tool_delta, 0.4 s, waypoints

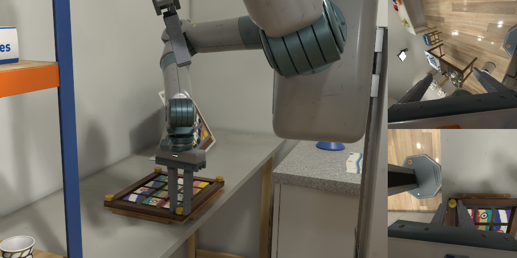R -33 497 1183, 0 100 0, -85 0 53, 31. L -32 21 774, 23 64 -74, 20 71 67, 128. Base. Camera 539, 0 23 97, 100 -1 0

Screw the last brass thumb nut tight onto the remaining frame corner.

R500500500500500579469 L500500500 B500500500
